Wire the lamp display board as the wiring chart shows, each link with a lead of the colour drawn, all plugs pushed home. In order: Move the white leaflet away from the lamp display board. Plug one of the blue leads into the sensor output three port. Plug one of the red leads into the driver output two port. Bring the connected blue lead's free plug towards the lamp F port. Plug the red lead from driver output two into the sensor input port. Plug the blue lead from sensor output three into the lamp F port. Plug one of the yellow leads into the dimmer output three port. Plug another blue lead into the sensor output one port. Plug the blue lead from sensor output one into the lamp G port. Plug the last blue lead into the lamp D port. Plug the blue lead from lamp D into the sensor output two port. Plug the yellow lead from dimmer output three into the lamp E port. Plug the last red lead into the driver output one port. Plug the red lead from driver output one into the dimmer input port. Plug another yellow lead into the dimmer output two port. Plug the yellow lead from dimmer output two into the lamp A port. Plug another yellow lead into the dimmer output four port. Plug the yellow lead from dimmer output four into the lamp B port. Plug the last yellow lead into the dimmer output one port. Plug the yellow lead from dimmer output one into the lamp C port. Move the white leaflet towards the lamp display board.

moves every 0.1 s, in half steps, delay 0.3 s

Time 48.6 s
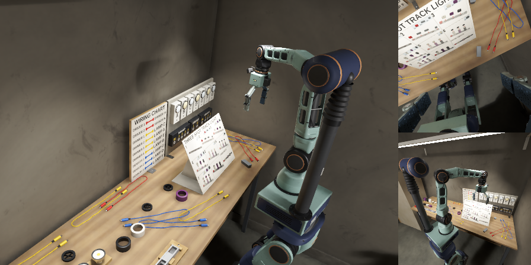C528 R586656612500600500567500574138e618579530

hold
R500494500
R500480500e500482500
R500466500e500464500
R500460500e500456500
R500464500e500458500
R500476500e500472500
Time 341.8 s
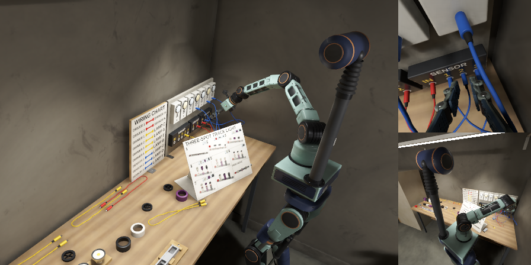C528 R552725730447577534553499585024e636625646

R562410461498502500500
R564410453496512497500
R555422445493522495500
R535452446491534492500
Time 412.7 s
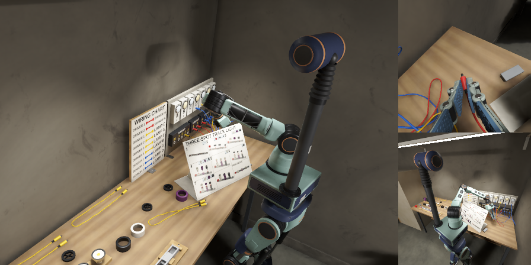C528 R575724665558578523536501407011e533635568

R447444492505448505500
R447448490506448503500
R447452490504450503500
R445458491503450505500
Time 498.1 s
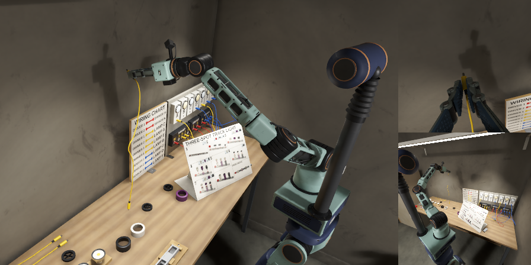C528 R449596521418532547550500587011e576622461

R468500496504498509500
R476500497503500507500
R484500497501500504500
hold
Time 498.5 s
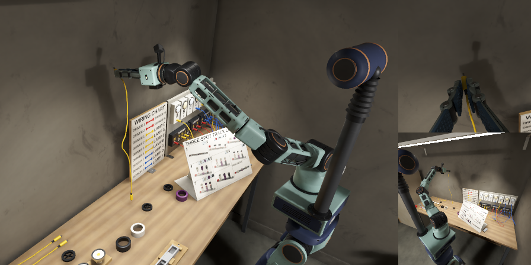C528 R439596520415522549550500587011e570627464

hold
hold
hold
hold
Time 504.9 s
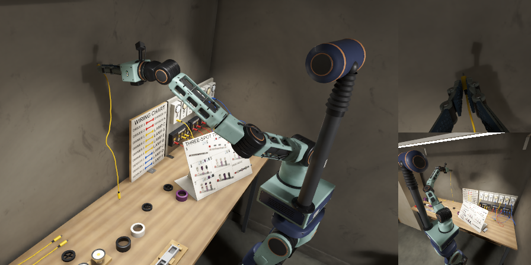C528 R423595527415519549550500587011e554629474

hold
hold
hold
hold
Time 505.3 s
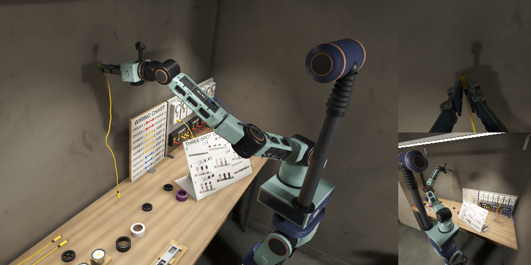C528 R423595527415519549550500587011e554629474

hold
hold
hold
hold
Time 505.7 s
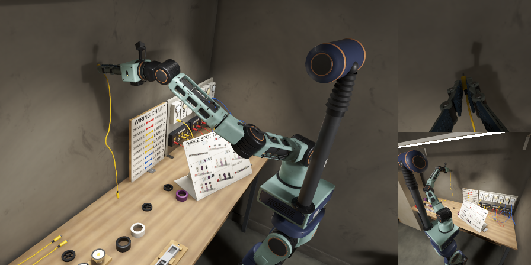C528 R423595527415519549550500587011e554629474

hold
hold
hold
hold
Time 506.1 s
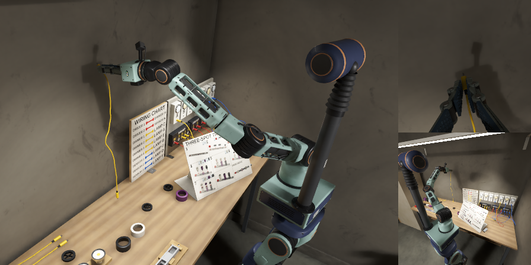C528 R423595527415519549550500587011e554629474

hold
hold
hold
hold
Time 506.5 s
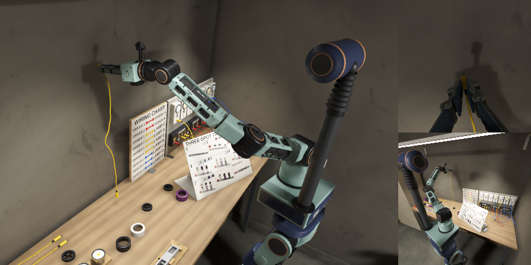C528 R423595527415519549550500587011e554629474

hold
hold
hold
hold
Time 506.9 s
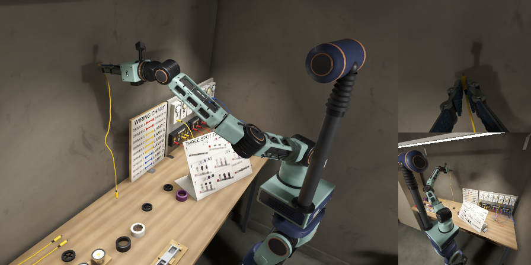C528 R423595527415519549550500587011e554629474

hold
R504504503498500498500
R509508504497500495500
R515512509496500491500
R518516512494500487500
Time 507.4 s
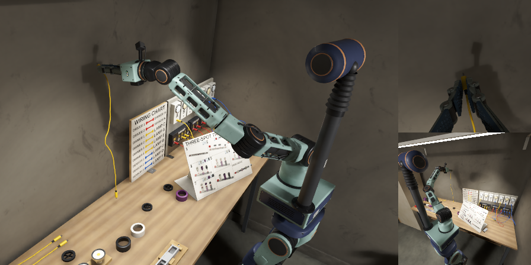C528 R423596527415520549550500587011e554629474

R523518521491500484500
R528520526491500484500
R530522532489500484500
R533524539489500482500
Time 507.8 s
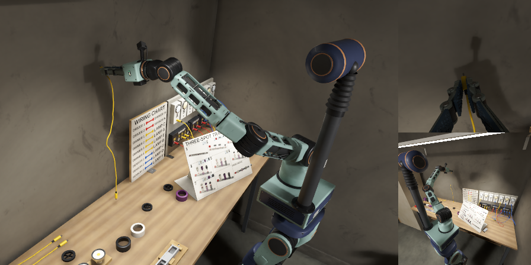C528 R425598529416526548550500587011e556627473

R538526548488500477500e499476524
R541528555488500477500e497474528
R545530564486500477500
R548532568486500475500
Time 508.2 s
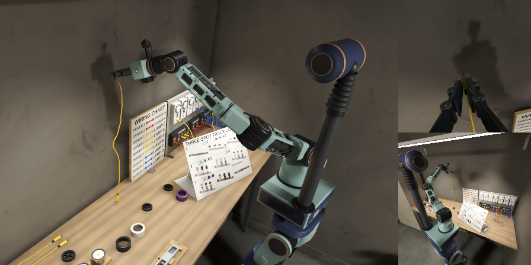C528 R432603536420540545549500587011e558621475

R553536575486502475500
R556540582486502475500e491476549
R553540583488500477500e489480549
R553540587490500480500e490482551
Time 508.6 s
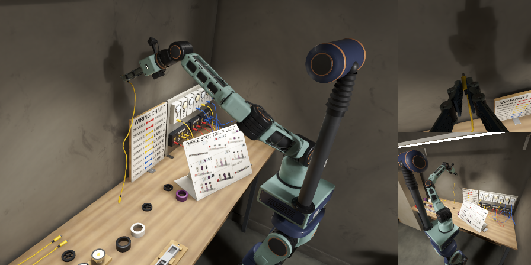C528 R443610551430559540549500587011e558612484

R552542589491500484500e491484547
R551542595492500486500e491488547
R549540593494500489500e491490545
R549546593496500491500e489496545
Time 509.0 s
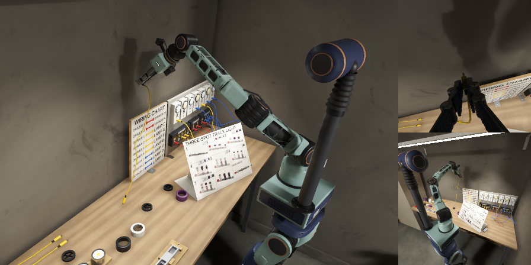C528 R453618567439571535550500587011e556609492

R550548591495500493500e490498541
R550548591497502493500e490498543
R550552591e490500541
R550556589500500498500e491504539
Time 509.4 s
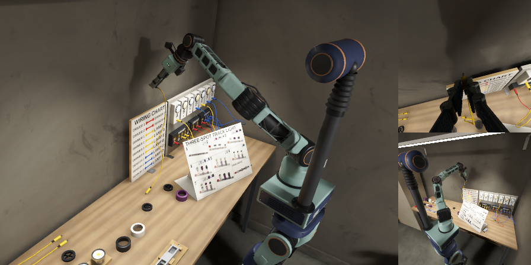C528 R465628587445578531549500587011e554607502

R553558585e493502539
R558558582500500498500e494500542
R565558576e497500538
R572558571500500498500e499498538
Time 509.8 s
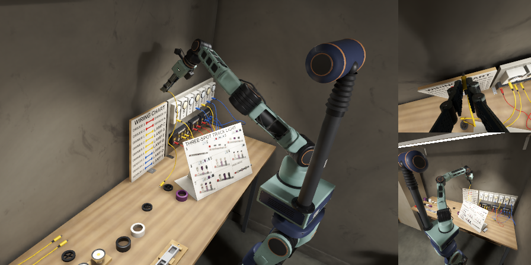C528 R477641610448580529549500587011e552607514

R579560566500498500500e501498539
R582558562500498500500e502496543
R582558562500498500500e503498547
R582558562500498498500e502502555
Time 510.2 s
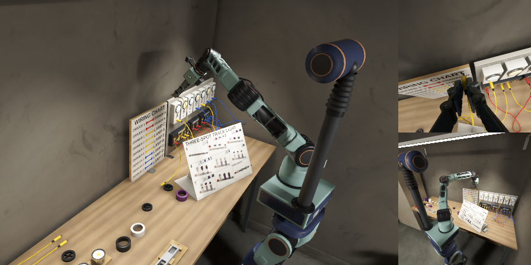C528 R492654626448580529548500588011e552606522

R580558560500498498500e503506560
R584560561500498498500e504508566
R582558560500498500500e505512570
R580558562500498500500e508518575
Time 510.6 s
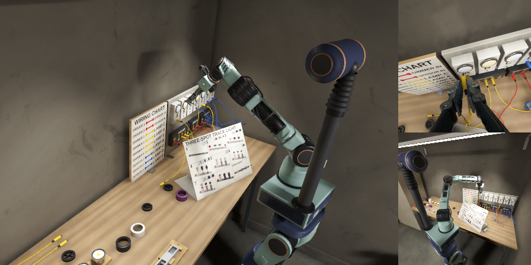C528 R507665638447580528547500588011e552606530

R575564563500498500500e509526579
R564568561500498500500e508532577
R535574553e500542565
R502580545e494550554
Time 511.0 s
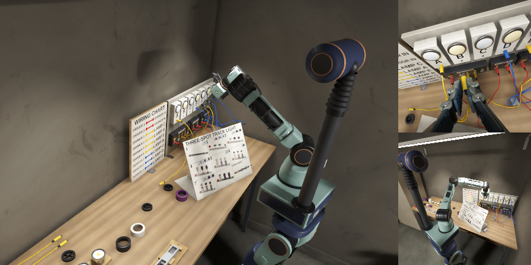C528 R528680653447580526545500589011e554610550

R472582538e488556541
R459578533e486556532
R462570538e490556533
R473556544502500500500
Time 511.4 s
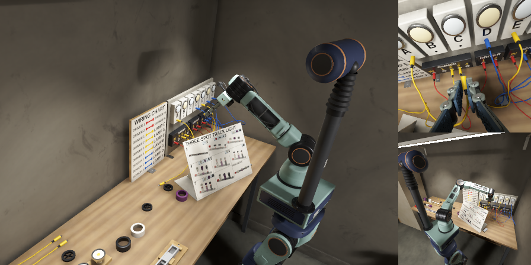C528 R534695663446580525544501590011e554618561

R486542542
R496526534
R498512520
hold
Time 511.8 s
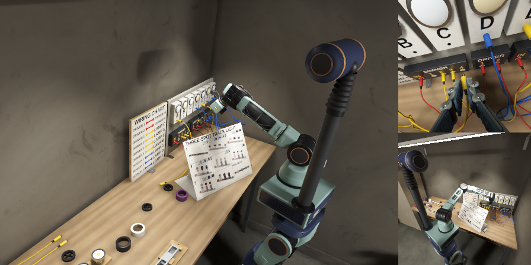C528 R526710672447581525543500590011e553630570

hold
hold
hold
hold
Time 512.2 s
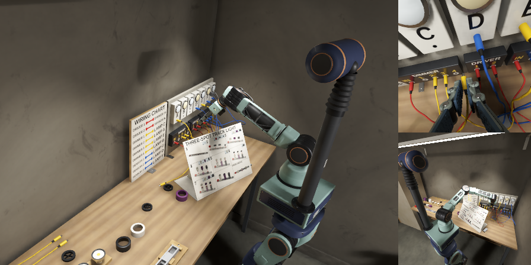C528 R526714676446580526543500590011e555633574

hold
R500498500
hold
hold
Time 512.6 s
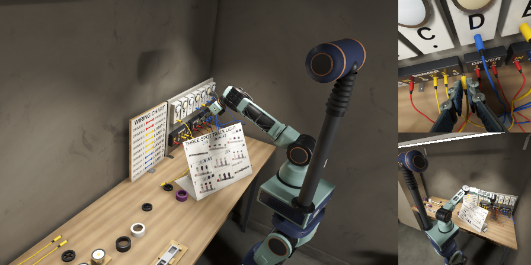C528 R526714676446580526543500590011e555633574

hold
hold
R491522492
R482546486
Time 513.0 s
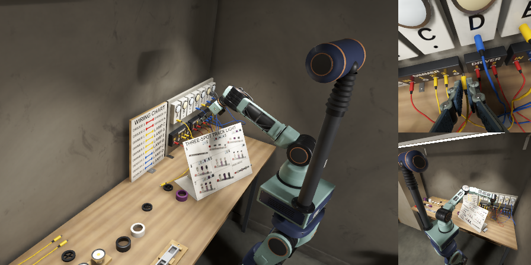C528 R526713676446580526543500590011e555633574

R475564481e480534488
R475570481500502498500
R476560485
R477544492
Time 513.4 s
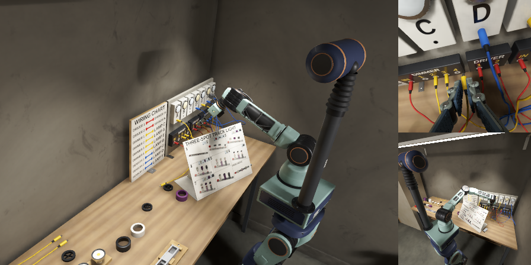C528 R523720675446580526543500590011e552637573

R480526500
R480514506
R489504506
hold
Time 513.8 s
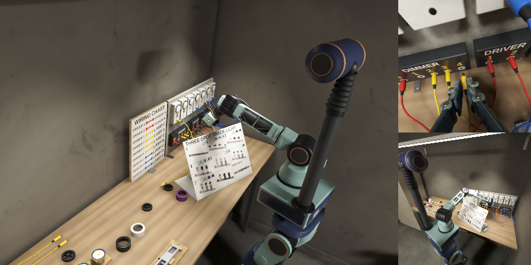C528 R519731672447581526544500590011e550642572

hold
hold
R496500501
R493500505500502500500
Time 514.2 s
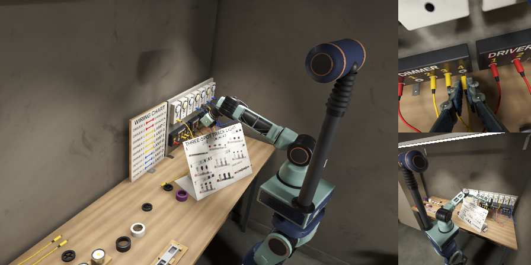C528 R516733673447581526544500590011e550644573

R491500506
R491500506
R489500506
R487500506
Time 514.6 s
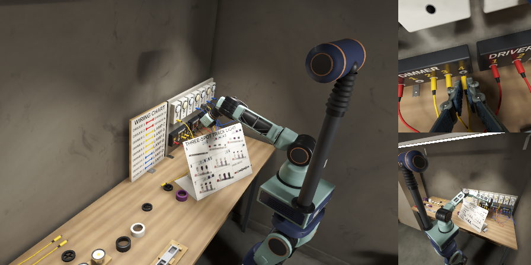C528 R515733673447581526545500590011e550644573

R484498507
R482498509
R480498510
R477498512
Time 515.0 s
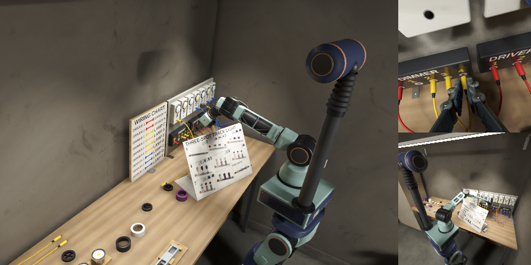C528 R514732674448581526545500589011e551645573

hold
hold
R476500510
hold
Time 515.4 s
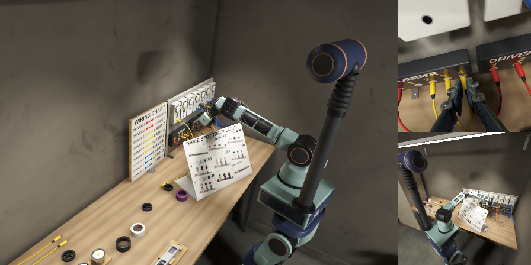C528 R514732675449582525545500589010e551646574

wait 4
R487502504
R498502500503500507510e495500493
R498502500501500504507e497502495
R500502500
R502500500
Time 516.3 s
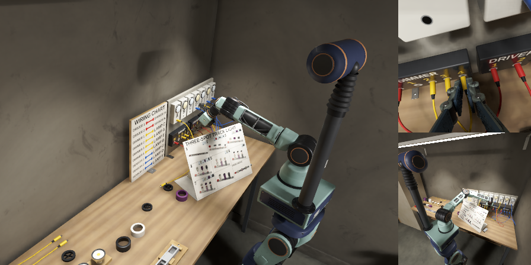C528 R514732675449582526545500589010e551645574

R504500499
R514504492
R523508486
R527510487
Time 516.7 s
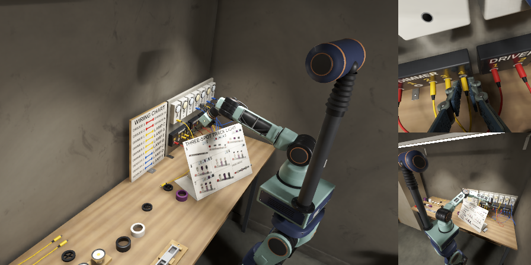C528 R514733674447581526545500589018e551645574

R523508488
R514506492
hold
hold
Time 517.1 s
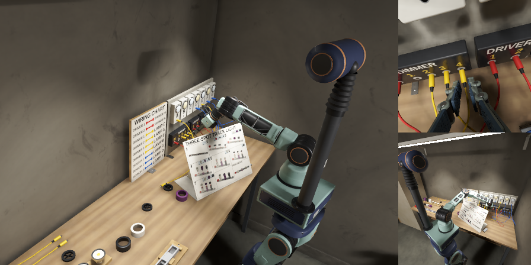C528 R518734672447581526545500589018e550644572

R502500502500500500482
hold
R500500500
hold
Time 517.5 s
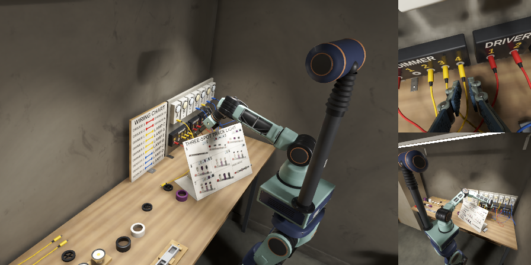C528 R520735671447581526545500589018e550643572

hold
hold
hold
R498500502
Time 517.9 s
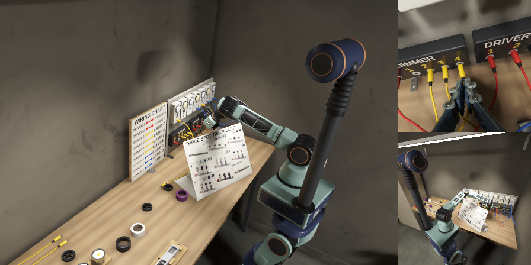C528 R520735671447581526545500589003e550643572

R495500503
R491500504
R486498508
R484498509
R480498508
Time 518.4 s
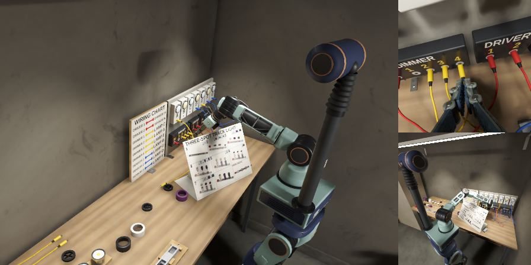C528 R520735671447581526545500589002e550644573

hold
R480498506
hold
hold
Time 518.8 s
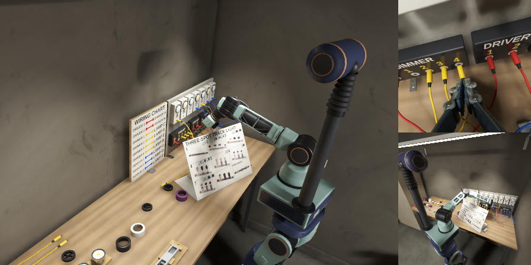C528 R520735672448582526545500589003e551644573

R478498506
R474498507
hold
hold
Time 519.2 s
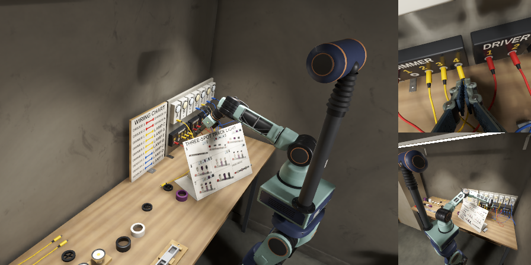C528 R520735672448582526545500589003e551644573

R472498507
R470496509
hold
hold
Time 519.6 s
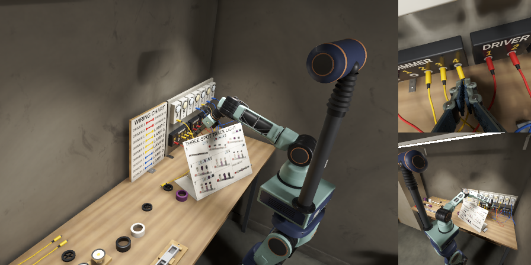C528 R519735673449582526545500589003e551644574

R469498504
hold
R471498503
R482500497e495502493
R494502491e494500491
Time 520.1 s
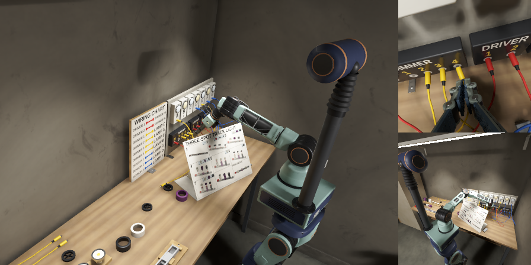C528 R519734673449582526545500589003e551644574

R496502491
hold
R494500501
hold
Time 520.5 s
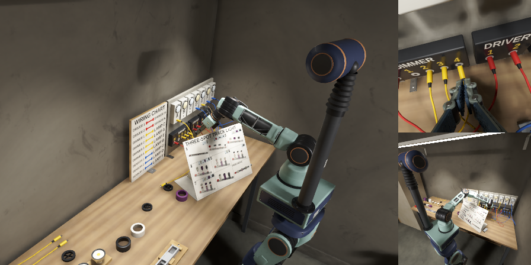C528 R519735672448581526545500589002e550644573

R500500500500500500500
hold
hold
hold
R500500500
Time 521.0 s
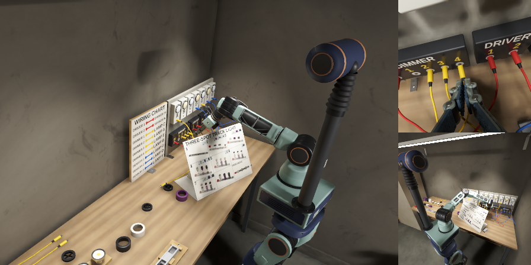C528 R520735672447581526545500589002e550644572

hold
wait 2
R500500500500500500519
hold
hold
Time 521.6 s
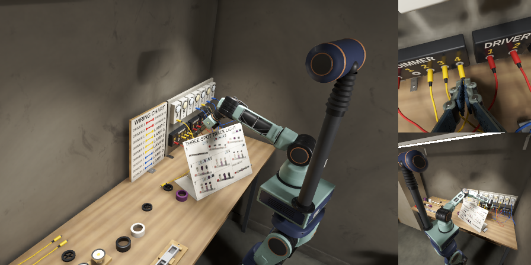C528 R520735672447581526545500589002e550644572

hold
hold
hold
R485496505500504500500
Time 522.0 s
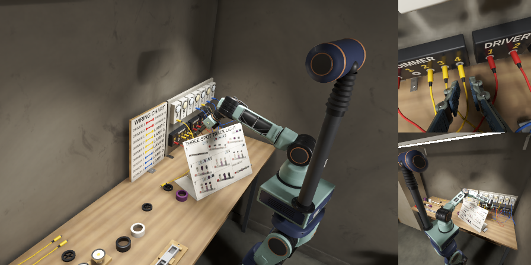C528 R520735672447581526545500589025e550644572

R471492511500506500500
R469490512500506500500
R480492510
R491496504502504500500
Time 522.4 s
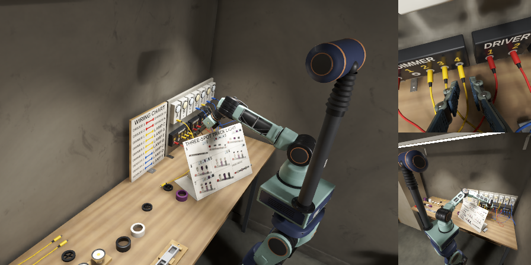C528 R518734672448581527546500589025e550644572

R498498502
R498498500500500500500
R500500500500498500475
R500502500500500500500
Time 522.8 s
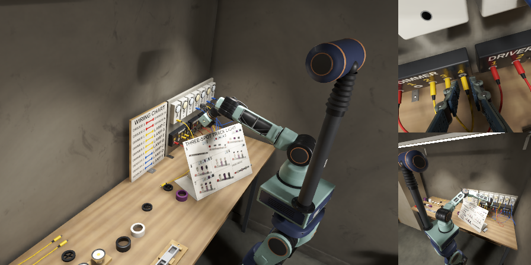C528 R514733674449581529549500587025e550644572

hold
hold
hold
hold
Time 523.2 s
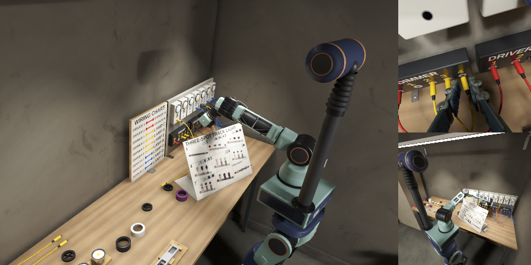C528 R514733674449581529549500587016e549644572

hold
hold
R498498500497498493500
R498496500494500489500
